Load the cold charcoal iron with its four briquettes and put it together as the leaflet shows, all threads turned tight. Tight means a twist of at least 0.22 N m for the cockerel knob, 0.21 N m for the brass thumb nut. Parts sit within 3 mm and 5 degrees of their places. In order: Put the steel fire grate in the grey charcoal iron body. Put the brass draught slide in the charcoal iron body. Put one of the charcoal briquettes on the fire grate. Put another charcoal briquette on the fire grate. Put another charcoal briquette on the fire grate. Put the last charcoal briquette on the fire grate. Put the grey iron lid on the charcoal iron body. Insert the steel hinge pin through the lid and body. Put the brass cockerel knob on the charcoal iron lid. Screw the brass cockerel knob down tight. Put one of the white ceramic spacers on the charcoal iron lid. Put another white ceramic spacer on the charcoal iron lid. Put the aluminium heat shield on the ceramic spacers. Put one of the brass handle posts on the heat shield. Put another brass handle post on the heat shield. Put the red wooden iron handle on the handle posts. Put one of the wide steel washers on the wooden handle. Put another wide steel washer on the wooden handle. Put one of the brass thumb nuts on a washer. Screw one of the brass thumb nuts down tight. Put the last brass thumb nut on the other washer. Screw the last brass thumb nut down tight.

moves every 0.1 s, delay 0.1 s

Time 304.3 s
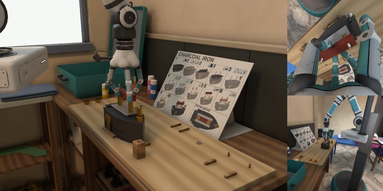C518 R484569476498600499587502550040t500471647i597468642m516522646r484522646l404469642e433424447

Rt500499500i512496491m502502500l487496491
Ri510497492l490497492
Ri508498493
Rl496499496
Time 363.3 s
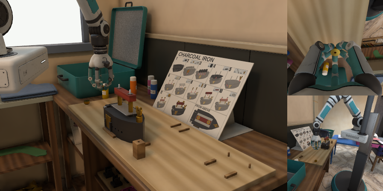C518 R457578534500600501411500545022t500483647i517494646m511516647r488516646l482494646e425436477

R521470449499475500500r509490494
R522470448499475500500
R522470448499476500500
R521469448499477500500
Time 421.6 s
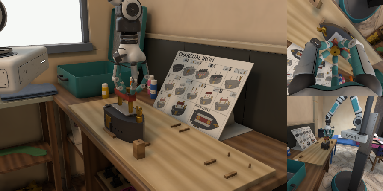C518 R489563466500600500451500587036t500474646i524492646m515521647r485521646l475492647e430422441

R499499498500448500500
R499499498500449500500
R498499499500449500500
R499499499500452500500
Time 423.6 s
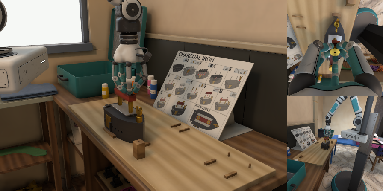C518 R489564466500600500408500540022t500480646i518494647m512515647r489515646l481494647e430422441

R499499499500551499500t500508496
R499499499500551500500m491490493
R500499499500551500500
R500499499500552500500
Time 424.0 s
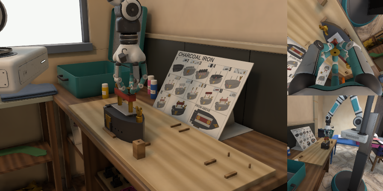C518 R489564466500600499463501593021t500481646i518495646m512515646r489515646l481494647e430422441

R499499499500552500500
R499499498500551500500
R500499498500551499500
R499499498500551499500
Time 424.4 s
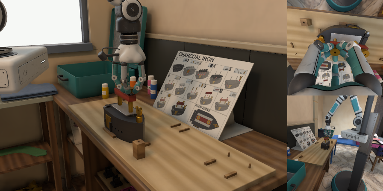C518 R489564466500600499549501587021t500481646i518495646m512515646r489515646l481494647e430422441

R499499498501551500500
R499499498501551500500
R499499498500552500500
R499499498500552500500i487503494m490491494r506490494l514503493
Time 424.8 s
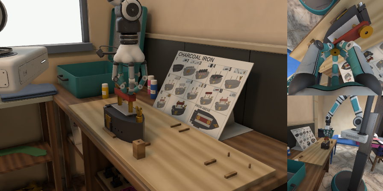C518 R489564466500600500596500527021t500481646i518495646m512515646r489515646l481494647e430422441

R499499498500551500500
R499499498500551499500
R499499498500551499500
R499499498500551500500
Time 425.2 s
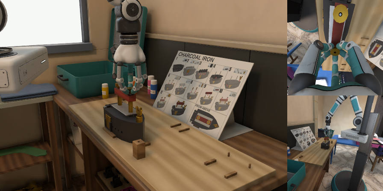C518 R489564466501600500587499451021t500481646i518494647m512515647r489515646l481494647e430422441

R499499498500551500500
R499499498500552500500
R498499499500552500500
R498499499500551499500
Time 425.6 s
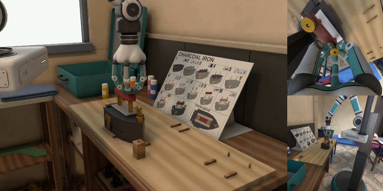C518 R489564466500600500526500404021t500481646i518494647m511514647r489515646l481494647e430422441

R499499499500551499500
R499499499500551500500
R499499499500551500500
R499499499500548500500
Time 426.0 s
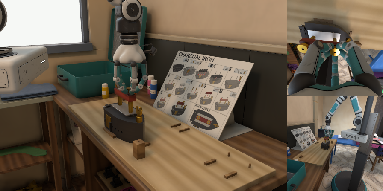C518 R489564466500600499451500413021t500481646i518494647m511515647r489515646l481494647e430422441

R499499499500543499500i487502493m490491493r507491494
R499499499500530499500
R499499499500513500500
hold
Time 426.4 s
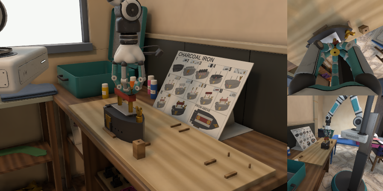C518 R489564466500600499418500443021t500481646i518494647m511515647r489515646l481494647e430422441

hold
R499499499500499500500t500506497i491501495m493494495r505494496l510502495
R499499499500498500500t500502499i497500499m498498499r501498499l503501499
R499499499500497500500t500499500i501500500m500501500r500501500l499500500
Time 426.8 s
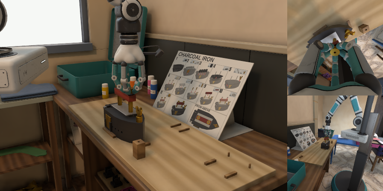C518 R489564466500600499419500442022t500481646i518494647m511515647r489515646l481494647e430422441

R499499499500494500500
R499499499500482500500t500499500m500501500r500501500
R499499499500467500500t500499500i500499500m501501500r500501500l499500500
R499499499500456500500t500497500i502498500m502502500r498503500l497499500
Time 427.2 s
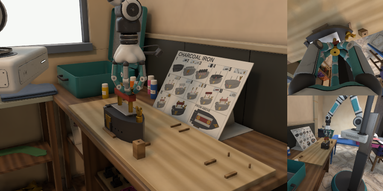C518 R489564466500600499438499421026t500479646i520494647m512517647r488517647l480493647e430422441

R499499499500451500500t500494499i506497499m504504499r497504499l495498499
R499499499500449500500t500495500i505498500r497504500
R499499498500449501500t500498500i503499500m502503500r498502500
R499500498500449501500l499500500
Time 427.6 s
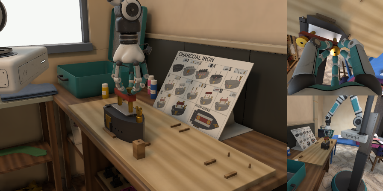C518 R489564466500600499510499401036t500473646i525492647m515520646r485521646l475492646e430422441

R500500499501449500500
R499499499501448500500
R499499499500448500500
R499499499500449500500
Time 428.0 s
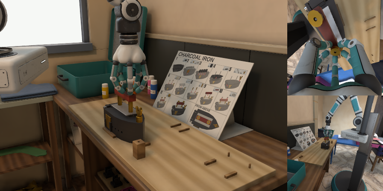C518 R489564466500600500578499437036t500474646i525492647m515521647r485521646l475492646e430422441

R499499499500449500500
R499499499500449500500
R500499499500449500500
R500499499500448500500
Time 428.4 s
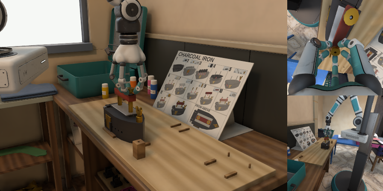C518 R489564466501600500599499511036t500474646i525492647m515521647r485521646l475492646e430422441

R499499499500448500500
R499499499499449500500
R499499499499449500500
R499499499500449501500
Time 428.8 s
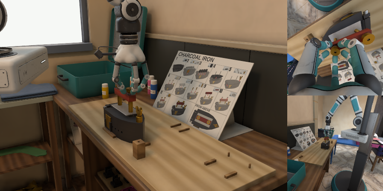C518 R489564466501600499570500572036t500474646i525492647m515521647r485521646l475492646e430422441

R499499499500449501500
R499499499500449500500
R499499499500448500500
R499499499500448500500
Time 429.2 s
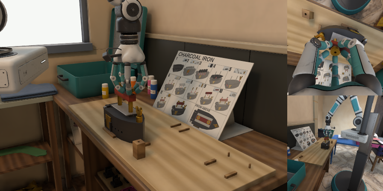C518 R489564466500600499488501599036t500474646i525492647m515521647r485521646l475492646e430422441

R499500499500449500500
R499500499500449500500
R499499499500449500500
R499498499500449500500
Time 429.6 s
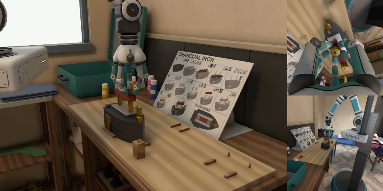C518 R489564466500600499422500562036t500474646i525492647m515521647r485521646l475492646e430422441

R499499499500448500500
R499499499500451500500
R499499498500457500500
R499499498500471500500
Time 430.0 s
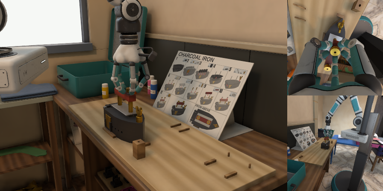C518 R489564466500600499400500493036t500474646i525492647m515521647r485521646l475492646e430422441

R499499499500487500500
hold
hold
Rt500499500
R499500499500502500500t500503500i496501500m498497500r502498500l503501500
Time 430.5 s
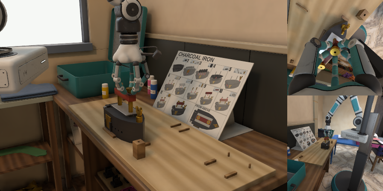C518 R489564466500600499402500482036t500474646i525492647m515521647r485521646l475492646e430422441

R499500499500503500500t500504500i495502500m497496500r503497500l504501500
R500499499501503500500i495502500m497496500l504501500
R500498499501502500500t500504500i495502500m497496500r502496500l504501500
R499499498500502500500t500504500i495502500m497496500r502496500l504501500
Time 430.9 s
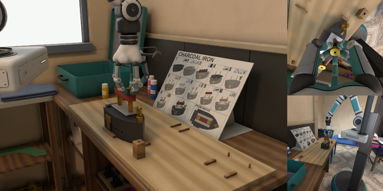C518 R489564466500600500401500486028t500478646i520494647m513517647r487518646l479493646e430422441

R499499499500505500500t500504500i494502499m496496499r503496500l504501500
R499499499500519500500t500502500i500500499m499500499r500501500l501500500
R499500499500533500500t500502498i494503496m496496497r503496497l505502497
R499500499500543499500t500505497i489504494m494492495r506491495l509503495
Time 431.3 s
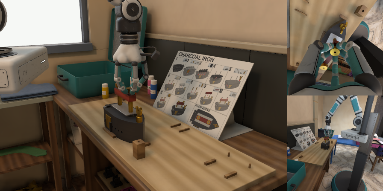C518 R489564466500600500400500506025t500480647i519493647m512516647r488518647l480494647e430422441

R499499499500549499500t500508496i486506493m492489493r508488493l512503494
R499499499500551500500
R499499499500551500500t500507497r507489494
R500499499500551500500
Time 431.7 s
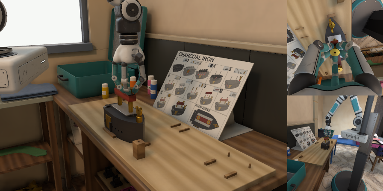C518 R489564466500600499431500572022t500481646i517493647m511515646r488516646l481494646e430422441

R500499499500551499500
R500499499500552499500i488507493
R500499499500552500500
R500499499501551500500
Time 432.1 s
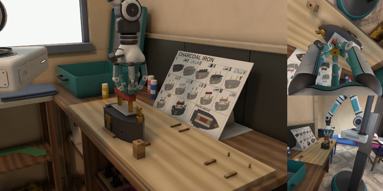C518 R489564466500600499502501600022t500481646i517494647m511515646r488516646l482494646e430422441

R500499499500551499500
R500499499500551499500
R500499498500551500500
R500499498500552500500
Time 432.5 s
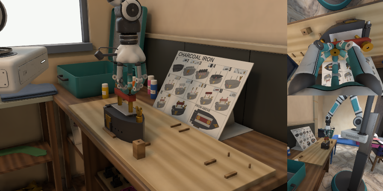C518 R489564466500600499565500576022t500481646i517494647m511515646r488516646l482494646e430422441

R499499498500552499500
R499499498500551499500
R499499498501551500500i488508493m492491494l511502494
R499499498501551500500
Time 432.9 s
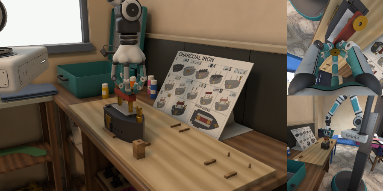C518 R489564466500600499600500498022t500481646i517494647m511515646r488516646l482494646e430422441

R499499498500551500500
R499499498500551500500
R499499498500551499500
R499499498500552499500
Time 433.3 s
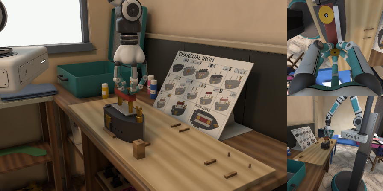C518 R489564466500600500569500428022t500481646i517494647m511515646r488516646l482494646e430422441

R499499498500552500500
R499499498500551500500
R499499498500551500500
R498499499500551500500t500507496m494490495
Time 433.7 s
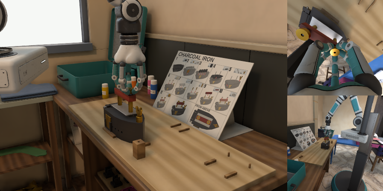C518 R489564466500600500498500400022t500481646i517494647m510515646r488516646l482494646e430422441

R498499499500551500500
R499499499500548500500
R499499499500543500500
R499499499500530499500
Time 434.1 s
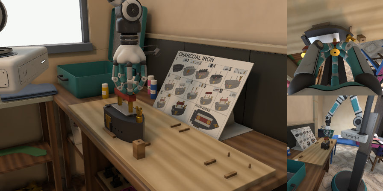C518 R489564466500600500430500428022t500481646i517494647m511515647r488516646l482494646e430422441

R499499499500513499500
R499499499500503500500
hold
Rr507490494
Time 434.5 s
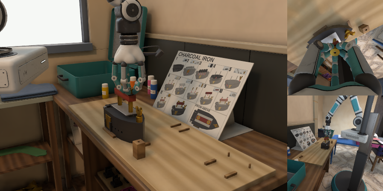C518 R489564466500600499418500443022t500481646i517494647m511515647r488516646l482494646e430422441

R499499499500499500500t500503498i494504497m497495497r503495497l505501497
R499499499500498500500t500499500i500500501m500500501r500500501l500500501
R499499499500497500500i501500500m500501500r500501500l499500500
R499499499500497500500m501501500r500501500
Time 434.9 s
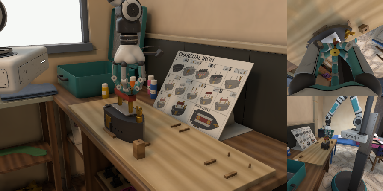C518 R489564466500600499419500441024t500480646i518494648m511516647r487517647l480493647e430422441

R499500499501488500500t500499500i501500499r500501499l499500499
R499500499501473500500i501500499m501501499r499501499
R499499499500460500500t500495500i505498499m503504499r497504499l496499500
R499499499500452500500t500494500i506498500m505505499r498503500l496499500
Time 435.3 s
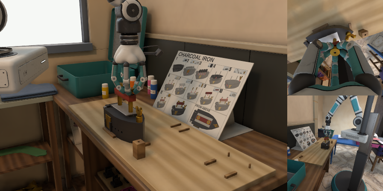C518 R489564466500600500439500420028t500478646i520494647m512517647r487518646l479493646e430422441

R499499499500449500500t500496500m503504500
R499499499500449500500
R499499499500449500500l499500501
R499499499500449500500r500501500
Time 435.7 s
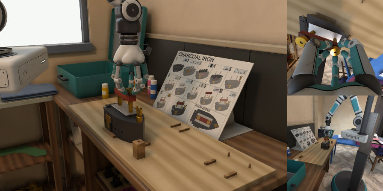C518 R489564466500600499512499401036t500474646i525492647m516521646r485520646l476492646e430422441

R499499499500449500500
R499499498500448501500
R499499498500448501500
R500499499500449500500
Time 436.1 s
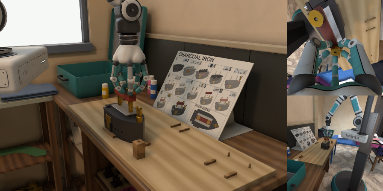C518 R489564466500600499579500439037t500474646i525492647m515521646r485521646l475492647e430422441

R499499499500449500500
R499499499500449500500
R499499499500449500500
R499500499500448500500
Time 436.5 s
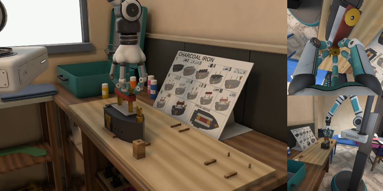C518 R489564466500600499599500513037t500474646i525492647m515521646r485521646l475492647e430422441

R499500499500448501500
R499499499500449501500
R500499499500449500500
R499499499500449500500
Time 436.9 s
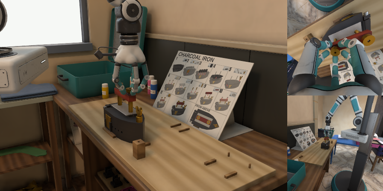C518 R489564466500600500561500579037t500474646i525492647m515521646r485521646l475492647e430422441

R499499499500449500500
R499499499500448500500
R499499499500448500500
R499499499500449500500
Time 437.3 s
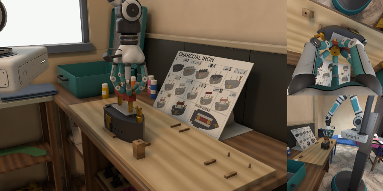C518 R489564466500600499486501599037t500474646i525492647m515521646r485521646l475492647e430422441

R499499499500449500500
R499499499500449500500
R499499499500449500500
R499499499500448500500
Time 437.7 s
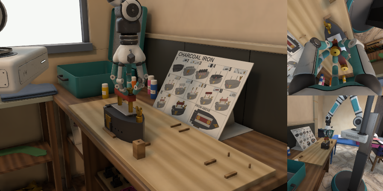C518 R489564466500600499420500560037t500474646i525492647m515521646r485521646l475492647e430422441

R499499499500450500500
R499499499500455500500
R499499499500464500500
R499499498500480500500
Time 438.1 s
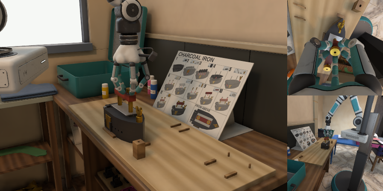C518 R489564466500600499400500493037t500474646i525492647m515521646r485521646l475492647e430422441

hold
hold
R500499499500502500500i499501499l502500499
R500499499500503500500t500503500i495502499m498497500r502497500l505501499
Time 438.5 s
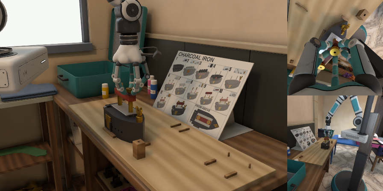C518 R489564466500600499402500482037t500474646i525492647m515521646r485521646l475492647e430422441

R499499499500503500500t500504501i495502500m497496500r502496500l505502500
R499499499501502500500r502496500l504501500
R499499499501502500500t500504500i496501500m497496500r503496500l504501500
R499500499500505500500t500506500i495501500m497496500r503496500l505502500
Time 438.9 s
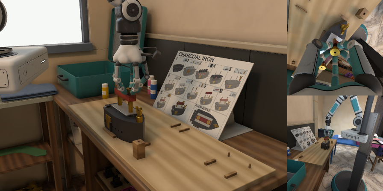C518 R489564466500600500401500486030t500477647i521493647m513518647r487518646l480493647e430422441

R499500499500519500500i495501500m497496500r503496500l501500500
R499499499500533500500t500501499i499500499m499499499r501499499l502501499
R499500499500543500500t500504498i495502497m496495497r503495497l507502497
R499500499500549499500t500507495i491504494m493491494r506491494l512503494
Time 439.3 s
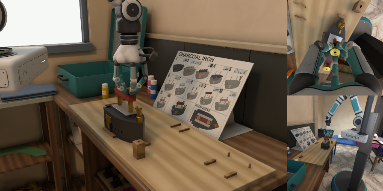C518 R489564466500600500402500522025t500480647i518493647m512517647r489517647l481494647e430422441

R499499499500551499500t500509495i488505493m492489493r507488493l514504493
R499499499500552500500l513503493
R499499499500552500500i489505494r506489494
R499499499500551500500r505489494
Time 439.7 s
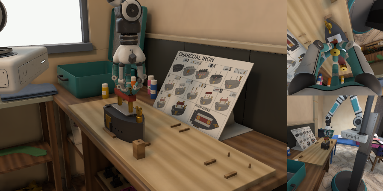C518 R489564466500600500438500579023t500481646i517494646m511516646r490516646l482494647e430422441

R499499499500551500500
R499499499500551500500
R499499499500551499500
R499499499500551499500
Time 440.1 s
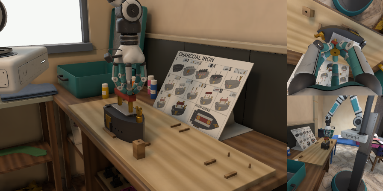C518 R489564466500600499521501598022t500481646i517494646m511516646r489516646l482494647e430422441

R499499499500552500500
R499499498501552500500
R499499498501551499500
R499499499500551500500
